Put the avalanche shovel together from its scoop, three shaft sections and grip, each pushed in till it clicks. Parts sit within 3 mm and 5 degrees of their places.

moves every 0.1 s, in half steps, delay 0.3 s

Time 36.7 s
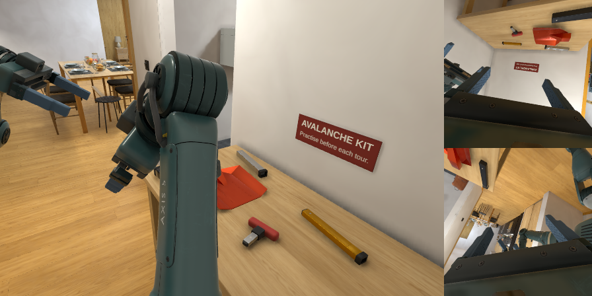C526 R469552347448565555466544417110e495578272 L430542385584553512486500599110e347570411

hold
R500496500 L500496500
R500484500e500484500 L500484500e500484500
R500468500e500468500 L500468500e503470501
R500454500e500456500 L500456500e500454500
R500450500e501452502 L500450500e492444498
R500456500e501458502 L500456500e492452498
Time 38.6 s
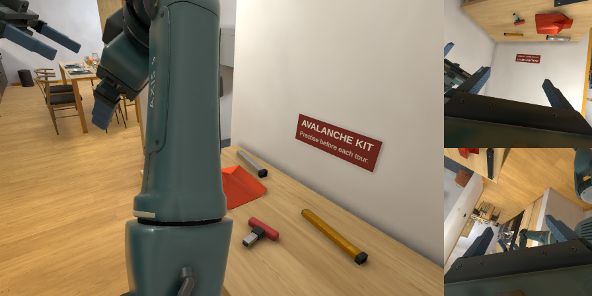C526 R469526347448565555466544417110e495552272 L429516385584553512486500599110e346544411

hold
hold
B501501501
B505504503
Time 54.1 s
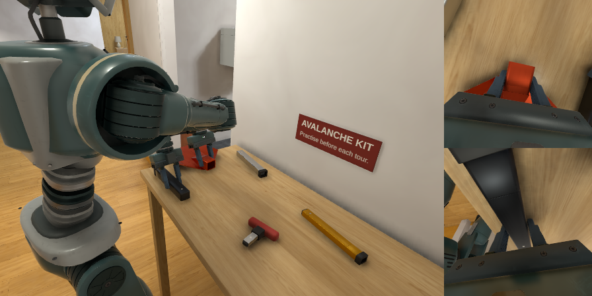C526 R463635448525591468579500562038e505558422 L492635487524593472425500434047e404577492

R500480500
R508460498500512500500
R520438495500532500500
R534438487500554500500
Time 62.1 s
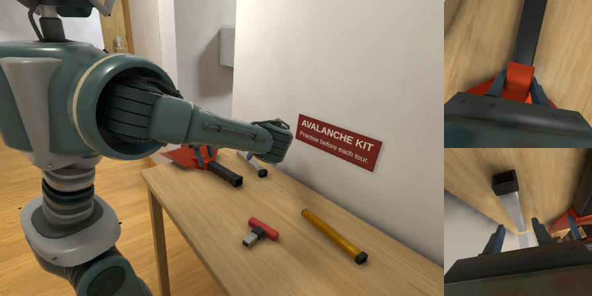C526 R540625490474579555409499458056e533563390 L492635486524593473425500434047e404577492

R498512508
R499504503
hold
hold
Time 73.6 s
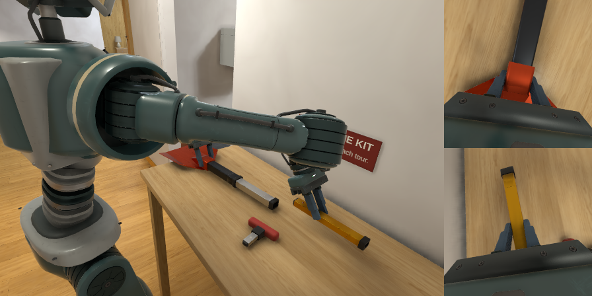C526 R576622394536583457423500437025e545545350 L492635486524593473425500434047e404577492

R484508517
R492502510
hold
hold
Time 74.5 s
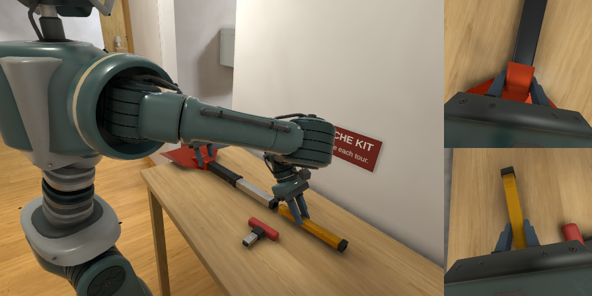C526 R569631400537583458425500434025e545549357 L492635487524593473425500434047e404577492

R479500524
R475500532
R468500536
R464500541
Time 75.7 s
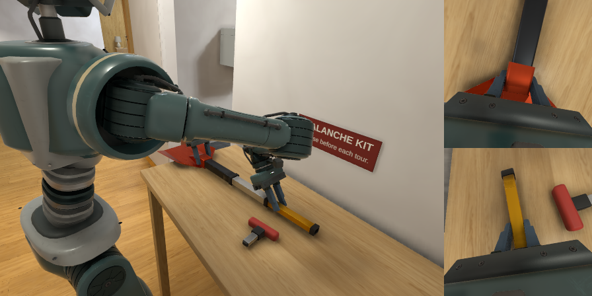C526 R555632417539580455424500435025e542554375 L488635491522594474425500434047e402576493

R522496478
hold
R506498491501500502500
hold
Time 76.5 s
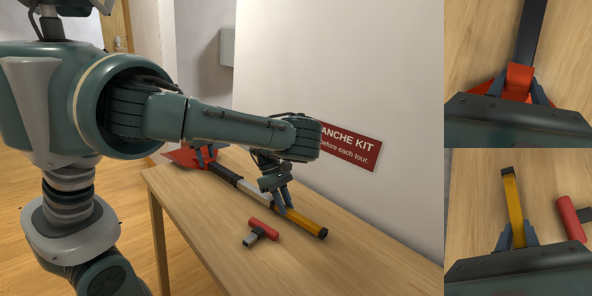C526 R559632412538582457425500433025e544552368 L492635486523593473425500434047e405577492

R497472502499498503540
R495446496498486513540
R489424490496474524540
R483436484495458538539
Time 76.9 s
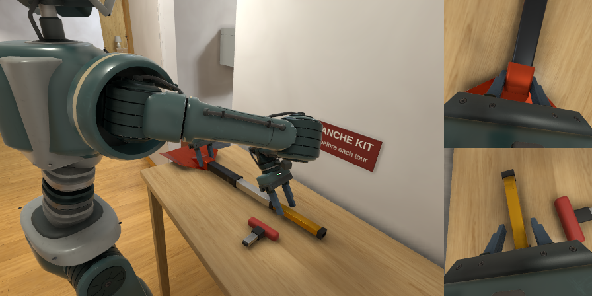C526 R559630412538582457425500433057e544552368 L492635486523593473425500434047e405577492

R480462479494444548500
R478480476493436551500
R478486478497434549500
R476488479499434549500
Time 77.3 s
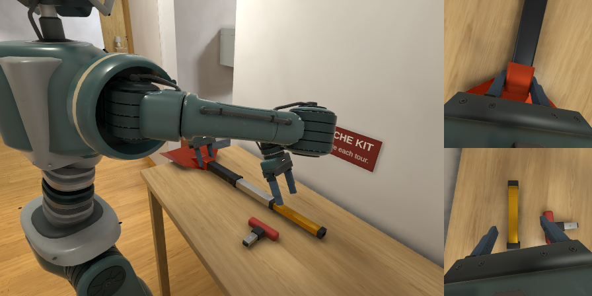C526 R556617409530588463445484418093e546545360 L492635486523593473425500434047e405577492

R474488481501432548500
R473488482505432546500
R473488482507432547500
R473490482511432545500e493488462
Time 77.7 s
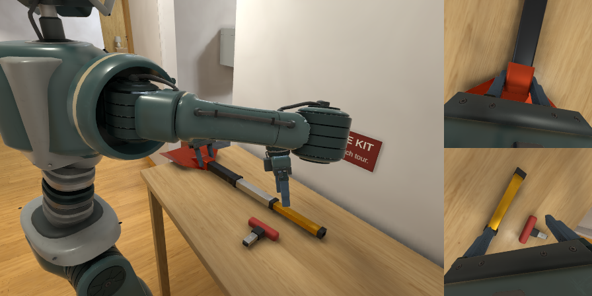C526 R551614405513595471498472404110e546541349 L492635486523593473425500434047e405577492

R471496480512434544500
R474512481512446535500
R479528480510460524500
R486528488507478512500
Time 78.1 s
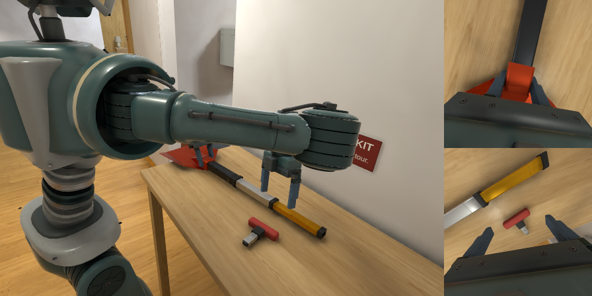C526 R546612401493598479552486416110e544539340 L492635486523593473425500434047e405577492

R491520494503492505500
hold
hold
hold
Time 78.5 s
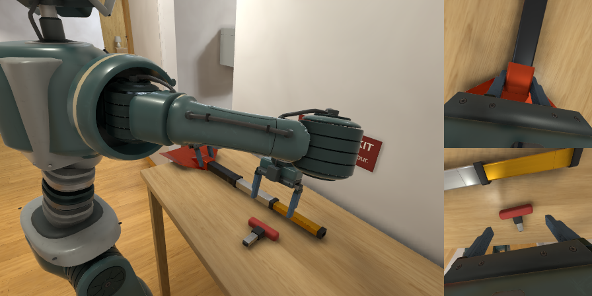C526 R542616397483597482572500431110e543540335 L492635486523593473425500434047e404577492

R496522500
R490546499500498500500
R484570493
R485578490
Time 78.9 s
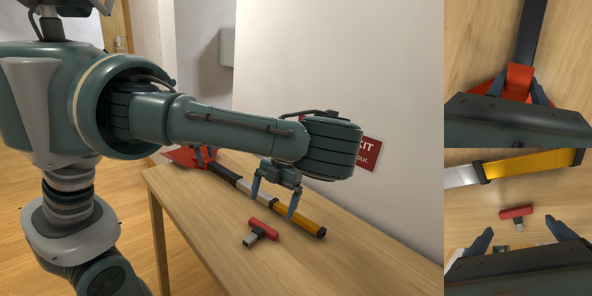C526 R542617397483597482572500431110e543541335 L492635486523593473425500434047e405577492

R487568489
R490546492
R494526494
R498514497
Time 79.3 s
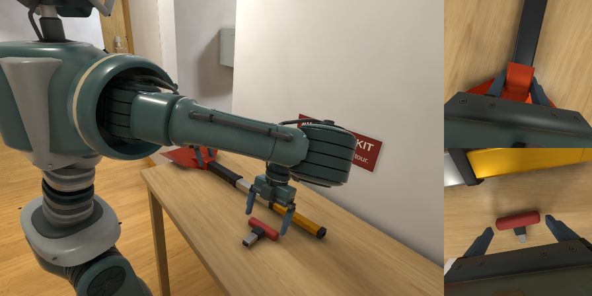C526 R539632396483597482573500431110e543545338 L492635486523593473425500434047e405577492

hold
hold
hold
R500500500499500498460
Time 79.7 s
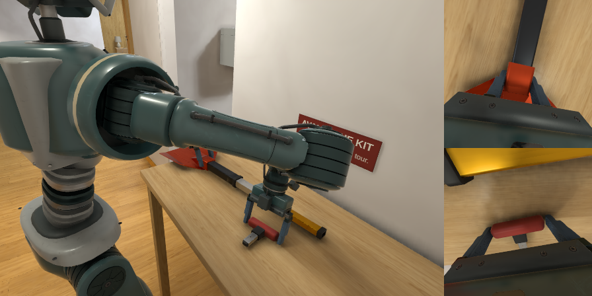C526 R538637395483597482573500431110e543547339 L492635486523593473425500434047e405577492

R500500500499500498460
R500500500500500500460
R500500500500500500460
R500500500500500500490
R500500500500500500490
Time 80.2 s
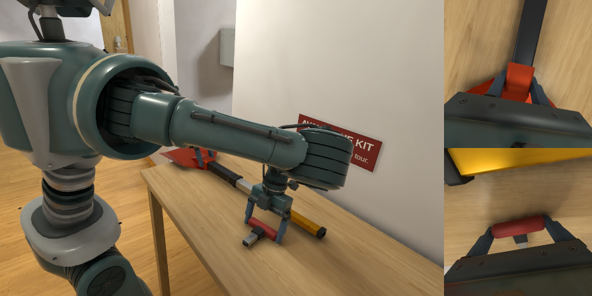C526 R537637395483597482573500432100e543547339 L492635486523593473425500434047e405577492

R500494500500500500490
R500482500
R508456498500506500500
R518430491500516500500
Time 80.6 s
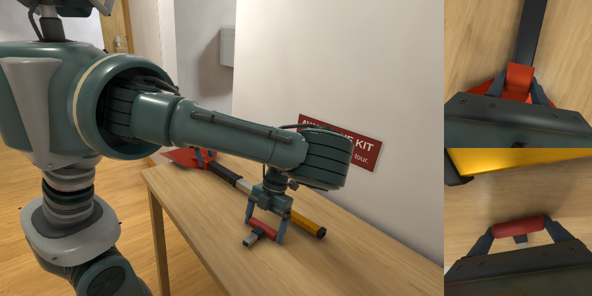C526 R538637395483597482573500431099e543547339 L492635486523593473425500434047e405577492

R544428480500532500500
R574450467499554503500
R596478458499570503500
R605494453500576500500
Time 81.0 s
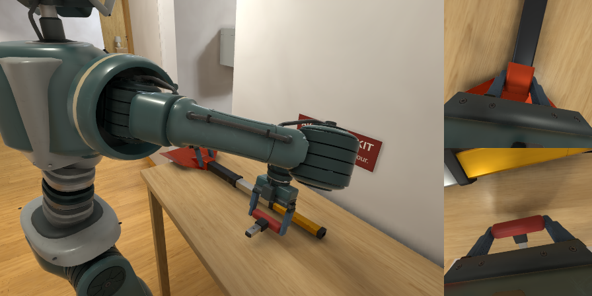C526 R540626394482597483567500426099e543544335 L492635487523593473425500434047e404577492

R610500450499578498500
R609502448498580501500e501494497
R609502448500580500500
R609500444499578498500
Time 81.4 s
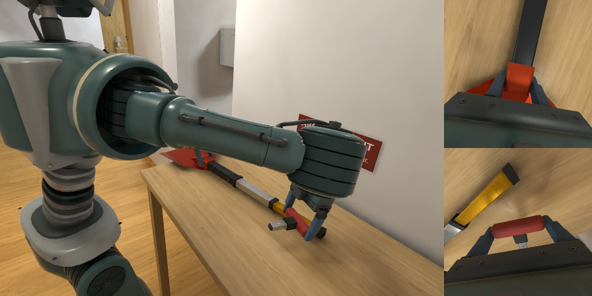C526 R561622385475597495523500403099e540542327 L492635487523593473425500434047e404577492

R605504441499578498500
R600512445500576500500
R579528461500566500500
R549548484499548498500
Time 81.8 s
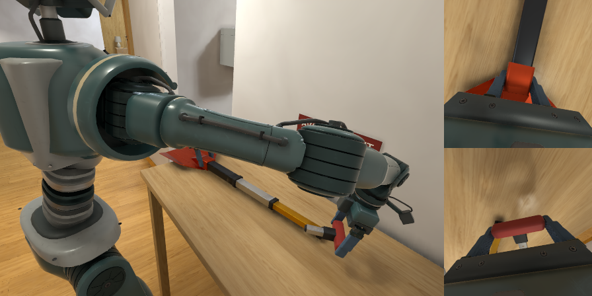C526 R584622373475596509465500406099e540542327 L492635487523593473425500434047e404577492

R518554506499530498500
R494542520499516498500
R486524523
R487510517500502500500
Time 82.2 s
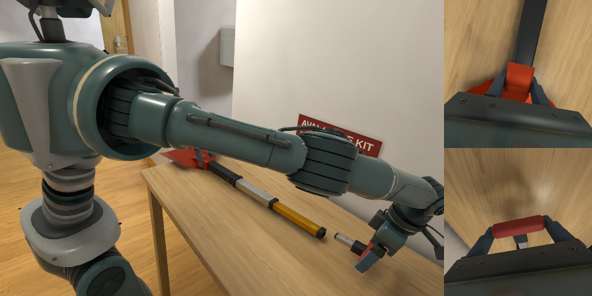C526 R598629367481596519429500430099e542547334 L492635487523593473425500434047e404577492

R494502509
hold
hold
hold
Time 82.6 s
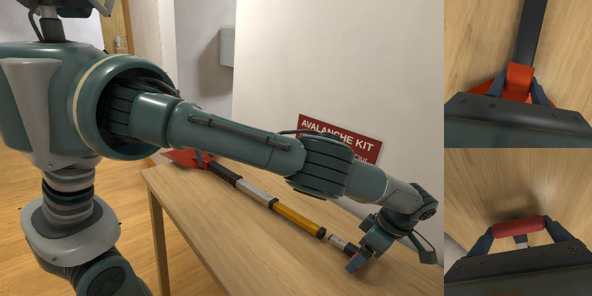C526 R596634371482596520425500433099e542549335 L492635487523593473425500434047e405577492

R494502506503500501500
R487506513
R483504515
R483502518
R479500524501498502500
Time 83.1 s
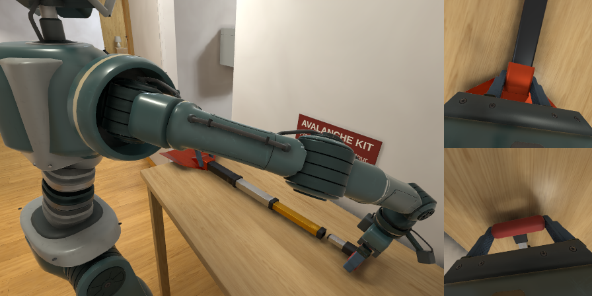C526 R595634372482596521425500433099e542549335 L492635487523593473425500434047e404577492

R472500531
R467498538
R464498541
R459498548
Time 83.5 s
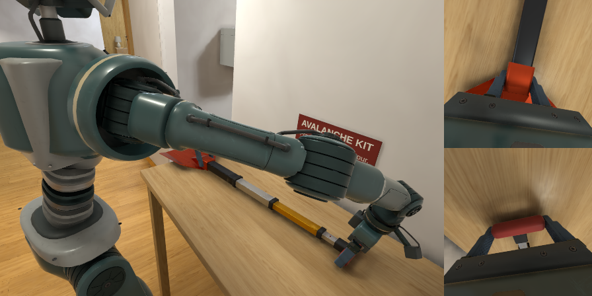C526 R591635376481596521426500433099e542548333 L492635487523593473425500434047e404577492

R454498551504500502500
R451498558
R457498556510500508500
R482502532509498506500e507500515
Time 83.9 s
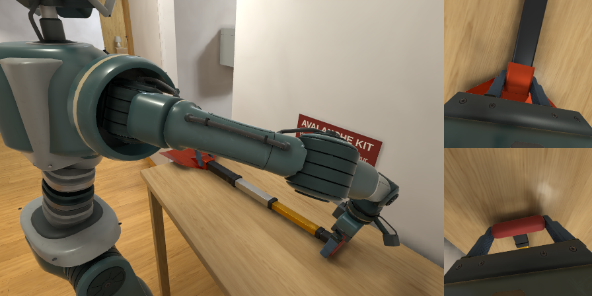C526 R584635383483597520425500433099e541547331 L491635488523594473425500434047e404577492

R507506503
R525512483
R527518475
R520514479
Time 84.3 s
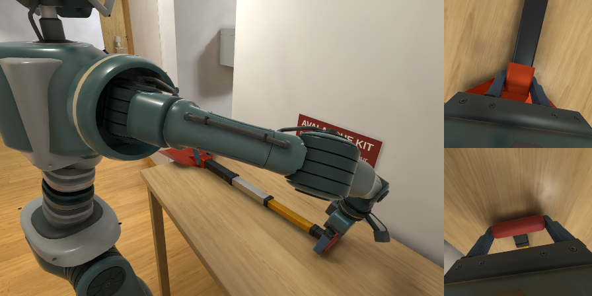C526 R581635386483596520425500434099e541546331 L489635491522594474425500434047e403577493

R510508485
hold
hold
R504508488503500501511 L498500504498500497521
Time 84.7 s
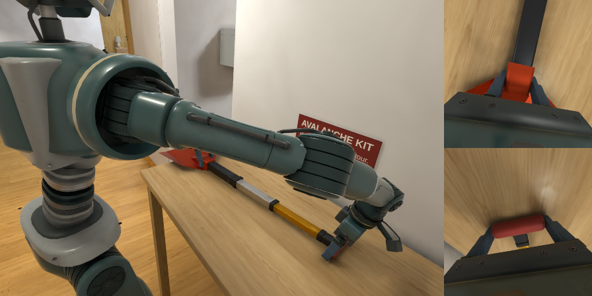C526 R586637382480595522426500433099e542548334 L492635486523594473425500434047e405577492

hold
R506508491
L503502501
hold
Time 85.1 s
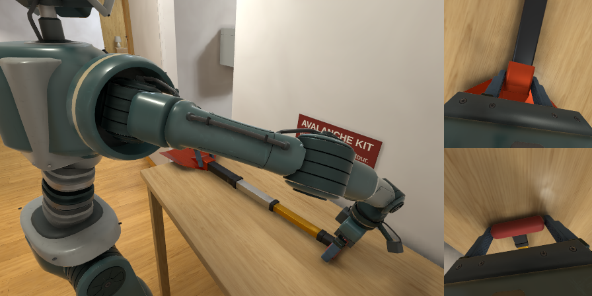C526 R586637381480595523426500432109e542548334 L492635486524593473425500434056e405577492

R504508495497502499500
R504502495 L502494499
R504490495 L500484500
R504462495 L499456503
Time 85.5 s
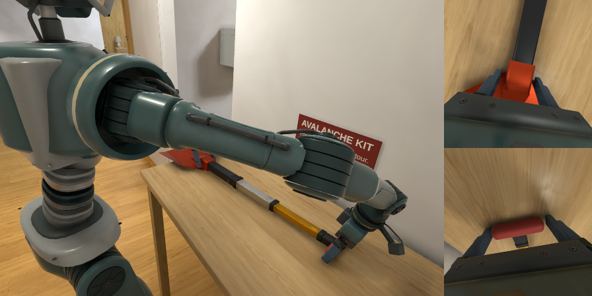C526 R586637381479595524426501433110e542548334 L492635487524593473425500434068e404577492

R503422498 L498422504
R503402493 L494402506
R505406492 L492404507
R506428494 L494428506
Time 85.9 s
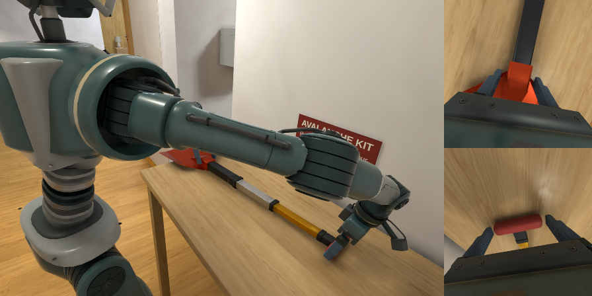C526 R587632381480595523426500433110e541547332 L492629487524593473425500434068e404576493

R504450495 L496452505
R502474496 L497476502
L498490501
hold
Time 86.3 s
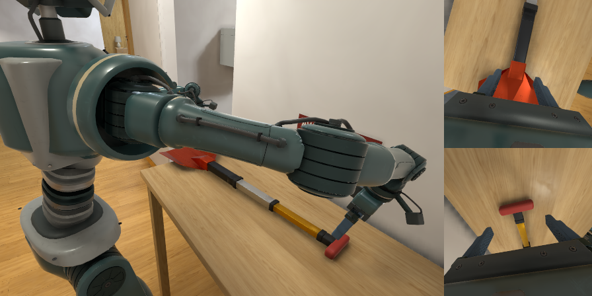C526 R588614379480595522426500433110e540541326 L490611488525593473425500434068e402569498

hold
hold
hold
hold
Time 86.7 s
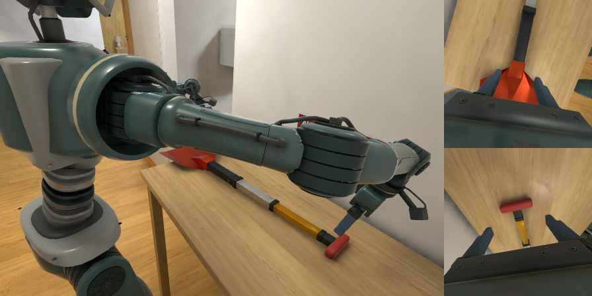C526 R588612379480595522426500433110e539540325 L490609488524593473425500434068e402568498

hold
hold
hold
hold
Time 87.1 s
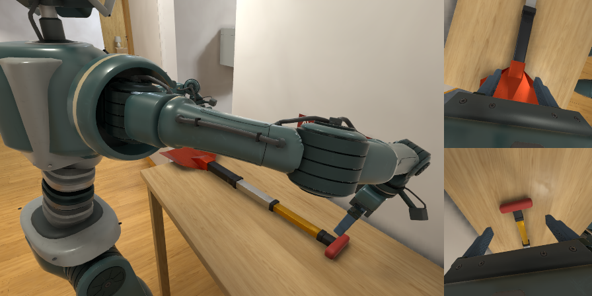C526 R588612379480595522426500433110e539540325 L490609488524593473425500434068e402568498

hold
hold
hold
hold
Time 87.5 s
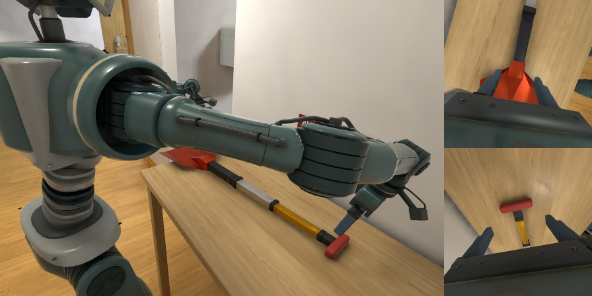C526 R588612379480595522426500433110e539540325 L490609488524593473425500434068e402568498

done
